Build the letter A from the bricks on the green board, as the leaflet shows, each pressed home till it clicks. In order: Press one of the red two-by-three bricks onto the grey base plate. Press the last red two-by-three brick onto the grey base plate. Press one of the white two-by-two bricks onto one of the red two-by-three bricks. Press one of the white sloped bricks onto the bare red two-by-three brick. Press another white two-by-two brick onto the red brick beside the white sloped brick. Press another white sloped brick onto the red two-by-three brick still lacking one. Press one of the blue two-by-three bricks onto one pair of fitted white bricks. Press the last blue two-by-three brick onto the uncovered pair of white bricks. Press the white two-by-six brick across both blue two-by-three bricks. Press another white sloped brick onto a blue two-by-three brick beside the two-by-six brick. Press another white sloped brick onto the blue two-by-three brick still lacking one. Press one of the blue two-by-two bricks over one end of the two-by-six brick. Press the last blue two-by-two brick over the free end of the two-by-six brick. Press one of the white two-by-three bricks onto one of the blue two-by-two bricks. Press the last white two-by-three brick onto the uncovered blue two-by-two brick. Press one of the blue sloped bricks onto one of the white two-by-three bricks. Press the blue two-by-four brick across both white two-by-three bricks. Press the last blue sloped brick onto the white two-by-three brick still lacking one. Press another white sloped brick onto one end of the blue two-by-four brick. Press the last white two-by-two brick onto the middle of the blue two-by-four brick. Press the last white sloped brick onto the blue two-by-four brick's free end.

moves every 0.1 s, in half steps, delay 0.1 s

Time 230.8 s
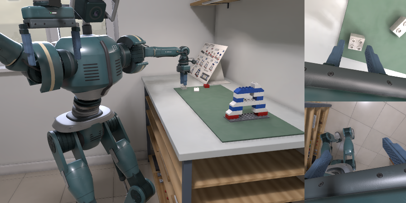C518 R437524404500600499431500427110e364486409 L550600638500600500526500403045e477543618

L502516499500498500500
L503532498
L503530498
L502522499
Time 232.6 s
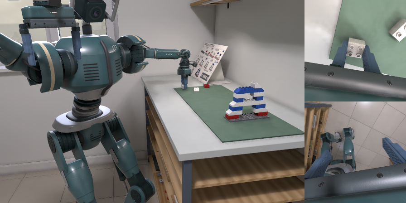C518 R438524404500600499431500427110e364486409 L552603634500600501527500404031e478543618

L536460416e524492500
L536460409e533494499
L538462405500502500500e542492497
L538464405e548492495
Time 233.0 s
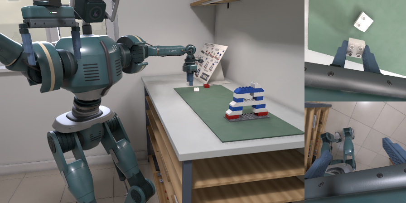C518 R438524404500600499431500427110e364486409 L558595617501600501526500404031e482542618

L538466405e556492492
L538466405500502500500e561494489
L539468406e567496484
L540468403500502500500
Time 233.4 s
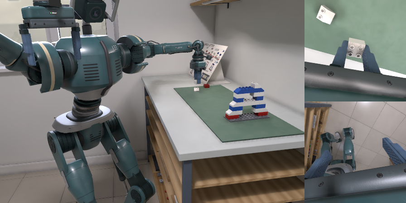C518 R438524404500600499431500427110e364486409 L567588596500600501525501403031e494540616

L540470403
L540472403500502500500
L540472403
L540474403500502500500
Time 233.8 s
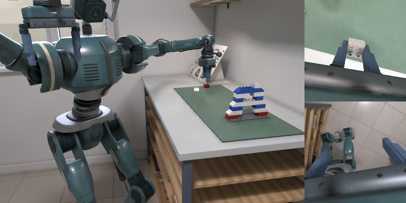C518 R438524404500600499431500427110e364486409 L575581574500600501524501403031e510538611

L540476403
L541476402500502500500
L540476401
L540480401500502500500
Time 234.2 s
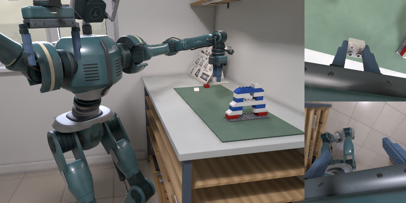C518 R438524404500600499431500427110e364486409 L585575549500600501522501402031e531536596

L541480402
L541482402500502497500e557488421
L540482401e552482417
L540484401499502498500
